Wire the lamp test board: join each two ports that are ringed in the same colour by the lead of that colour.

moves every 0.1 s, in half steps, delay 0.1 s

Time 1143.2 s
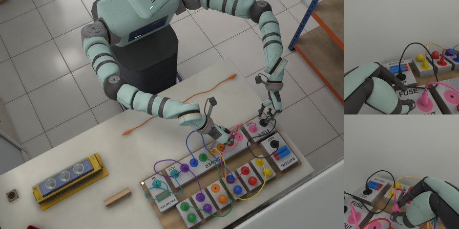C567 R553797356554578532550500414001t511529605i513549606m505537556e450776394 L588811378452578460435500576010t513477604i513445605m506464560e590789488

L499478504m500500501
hold
L496496501
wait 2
Lt499504501i499495501
Lt499514502i499484502
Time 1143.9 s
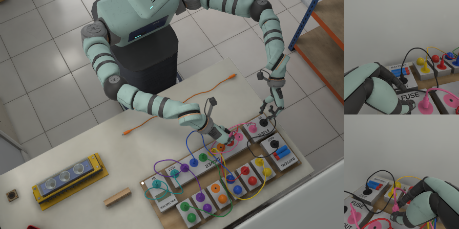C567 R553797356554578532550500414001t511529605i513549606m505537556e450776394 L588806379452578460435500576011t513477604i513444605m505463562e589787488

Lt500525501i500474500
Lt500528498i501474497
Lt500520497i501483497
Lt500511497
Li500497499
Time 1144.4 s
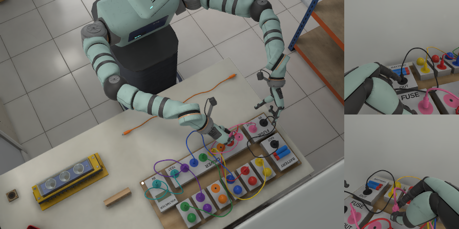C567 R553797356554578532550500414001t511529605i513549606m505537556e450776394 L588806379452578460435500576055t512506605i513414605m505463562e589787488

hold
Lt500493501i500502501
L496498501503500495500t500490498i500507501
L496500499506502489500t500487493i500513494
L493500495511504482500t500487487i500514489
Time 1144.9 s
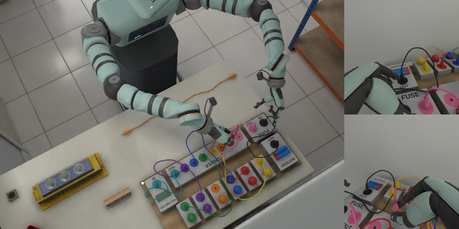C567 R553797356554578532550500414001t511529605i513549606m505537556e450776394 L588806379453579460435500576056t513506604i513412604m505463562e589787488

L491502494516506475500t500489489i500511487
L490502492517508470500t501488493i500510492
L490504492517508470500t502490497i501510497
L490502492515508473500i501510499
L490504492517506470500t501495500i501505500
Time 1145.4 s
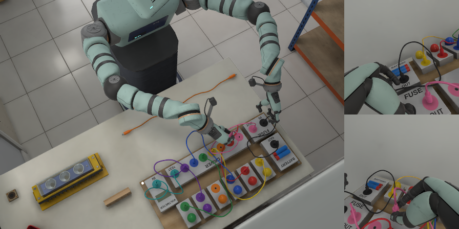C567 R553797356554578532550500414001t511529605i513549606m505537556e450776394 L587808377471592475441503580023t513485591i513435592m505463562e585783481

L488506490517506470500i501505500
L486508490517508472500i501504500
L484510491515508473500t500499500
L484512489514506475500t500498500i500502500
L484516491509504484500t500499500
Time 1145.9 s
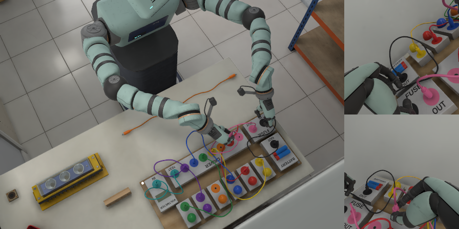C567 R553797356554578532550500414001t511529605i513549606m505537556e450776394 L586811374496600491448505585014t514480591i515444591m505463562e579781473

L480516491t500498499i500503499m500500499
L480512493t500499500i499500500m499500500
L482510493t500498499i500501499
L487506494t500499500i500499500m500500501
L489502498
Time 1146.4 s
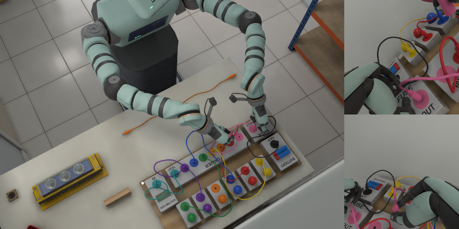C567 R553797356554578532550500414001t511529605i513549606m505537556e450776394 L581816372503600496450505586010t514477590i515445591m505463562e576782468

Li500499501
hold
hold
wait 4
L499500504t500499500i500501500
Lt500497499i500503499m500500498
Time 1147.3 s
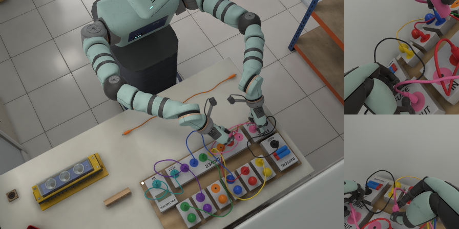C567 R553797356554578532550500414001t511529605i513549606m505537556e450776394 L580816371503600496450505586010t514476590i515445592m505463563e575782468

L498500502t500498500i500502500m500500499
Lt500496500i500505500m500500501
Lm500500501
Li500505500
Lt500498500i500505500
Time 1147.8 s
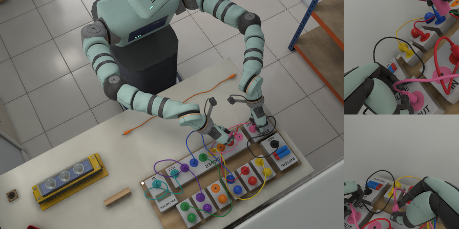C567 R553797356554578532550500414001t511529605i513549606m505537556e450776394 L581817371503600496450505586003t514472590i515450592m505464562e575783468

Li500505500
Lt500497500i501505499
Lt500496500i501505499
Lt500500499i500501499
Lt501497498i501504498m500500498
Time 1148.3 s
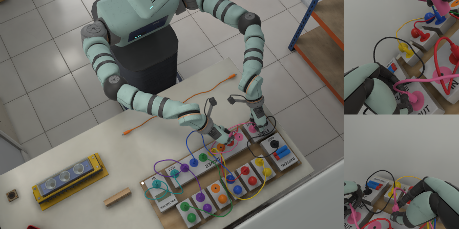C567 R553797356554578532550500414001t511529605i513549606m505537556e450776394 L581817371503600496450505586000t514470591i516455592m505464562e575783468

Lt501495497i501506497m500500497
hold
Lm500500497
hold
Lm500500497
hold
Lt501494498i501506497m500500497
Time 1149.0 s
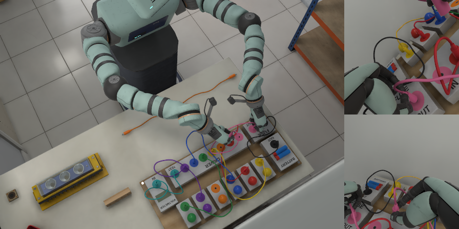C567 R553797356554578532550500414001t511529605i513549606m505537556e450776394 L581817371503600496450505586000t515471590i516455592m505463557e575783468

L499502504t501493497i501506496
L499508504i501507496m500500498
L499516504m500499498e497506494
L500524502
L502530500
L502534500
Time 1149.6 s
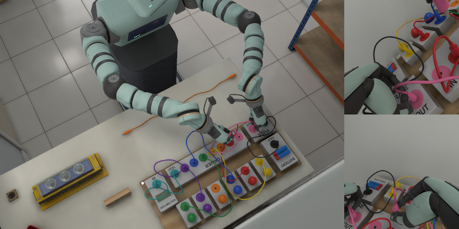C567 R553797356554578532550500414001t511529605i513549606m505537556e450776394 L580818372503600495450506586000t515471590i516456591m505463553e576782468

L502530500
Rt502507498
hold
hold
L500516500
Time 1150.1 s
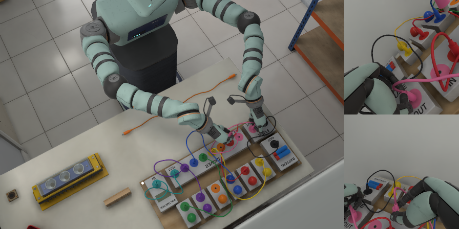C567 R553797356554578532550500414001t511529605i513549606m505537556e451776394 L581819372502600494450506586000t515471588i516454590m505462553e576783468

L500506500
L500500500
L500496502t501495499i501505499
L499494504t500498499i500501499
L499494504t500500499i500499499
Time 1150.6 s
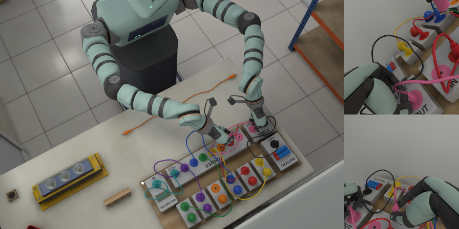C567 R553798356554578532550500414001t511529605i513549606m505537556e451776394 L581818371502600496450505586000t514471590i516456591m505462553e575783468

Lt500501499i500498499
L499492504t500502499i500497499
L503490506t500503500i500497500
L510486508t500506501i499492501m500501503
L517480513t500504501m500501506
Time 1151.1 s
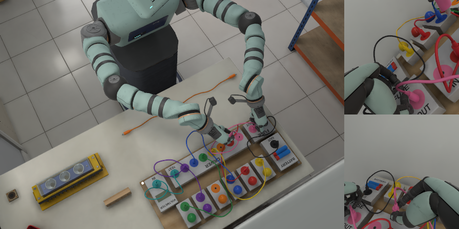C567 R553797356554578532550500414001t511529605i513549606m505537556e450776394 L581818371503600496450505586002t514472589i516453590m505462553e576782469

L521472516t500502501i499494501m500501506
L522462518m500500505
L521458516m500500504
L519460513
L512466510
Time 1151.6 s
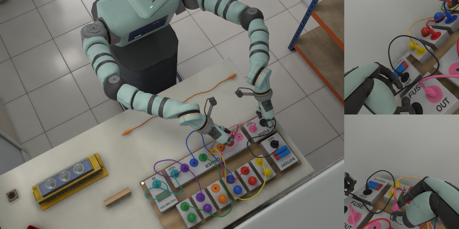C567 R553797356554578532550500414001t511529605i513549606m505537556e450776394 L587810375502600495450505586010t514477590i515445591m505464560e578779471

L505480507
hold
hold
hold
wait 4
Rt500506498i501492498 Lt500501501i499499502
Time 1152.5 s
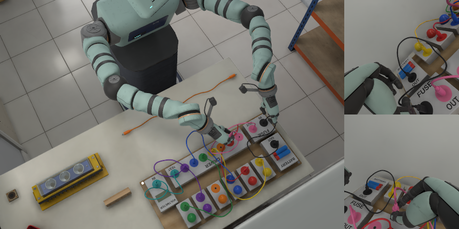C567 R553797356554578532550500414001t511529605i513549606m505537556e450776394 L590805376503600496450505586010t514477590i515445592m505464562e578778472

Lt500506507i498492508
Lt500518513i498480513
Lt500527512i499474510
Lt500526506i500479504
Lt499516500i501487499
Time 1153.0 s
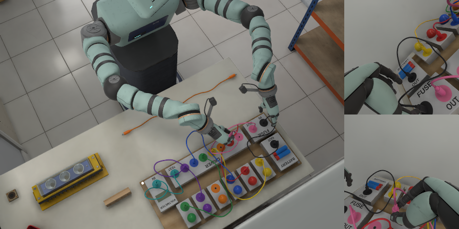C567 R553797356554578532550500414001t511528605i513548606m505537556e450776394 L590805376503600496450505586037t514493603i512424605m505464562e577778472

Lt499508499
Lt499503499
hold
R499498504 L498496500498498502500t500493501i500505501
R501498508500502498500 L498494498495498507500t500487501i500511501
R508498511502506498500 L499490496492496512500t500485501i500511501
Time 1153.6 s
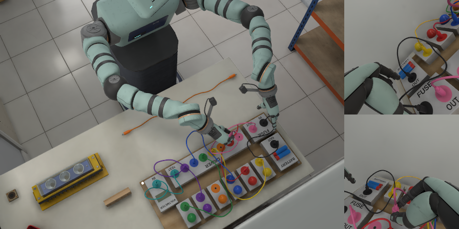C567 R553797356554578532550500414002t511528605i513548606m505537556e450776394 L590805376502600495449505586058t513508604i513413604m505464562e577778472

R517500515502508498500 L503486493487494519500t499488500i500512500
R522504518502510498500 L504486491484494525500t499489500i499512500
R522508520502512498500 L504488491485494527500t500487500i500512500
R522510518499512496500 L504486491484494525500t500488500i500512500
R519514517499510496500 L502484491482494526500t500491500i500512500
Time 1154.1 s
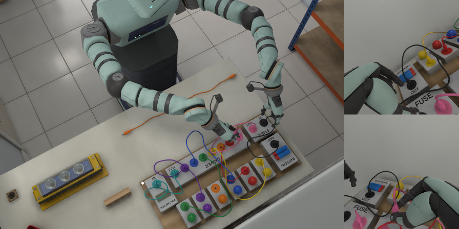C567 R559799359558576528543500410002t511528605i513548606m505537556e453775396 L590803373483597484444504583027t513488605i512433605m505464562e578780472

R515518516502508498500 L502486491482492526500t500493500i500505500
R511522514502508498500 L502486489484492525500t500497500i500504500
R506524509500506498500e513506506 L502486489484494525500t500500499i500503500
R501522506500504500500 L500488490484494525500t500496499i501508499m500500499
R499516506 L501488494486494523500t500498499i500502499m499500500
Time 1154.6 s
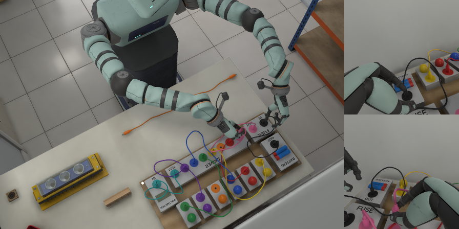C567 R564804362562575524536500407002t511528605i513548606m505537556e456774398 L591799369464588469438502579013t513479605i513443605m506464562e579783472

R497512505 L499492496489496516500t500493499i500505499m500500499
R496506503t502508498i501492497 L498494498494498509500t500500501i500497501m500500501
Li500497501
L496496503
Lt500501500
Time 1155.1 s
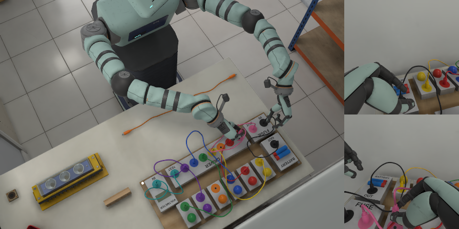C567 R564808363562575523535500406001t511528605i513548606m505537556e457775398 L591797367452578459435500576008t513476605i513446605m505464562e580785473

hold
R498502500
R498510500498500500500
R498516500496500501500
R498520502
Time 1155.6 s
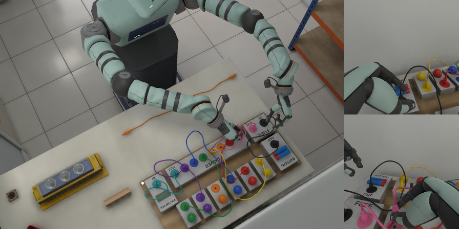C567 R564810362562575523535500406001t511528605i513548606m505537556e457776398 L591797367452578460435500576010t513477605i513445606m505464563e580785472

R497518505
R496514503
R496512501
R496510503
R496508503
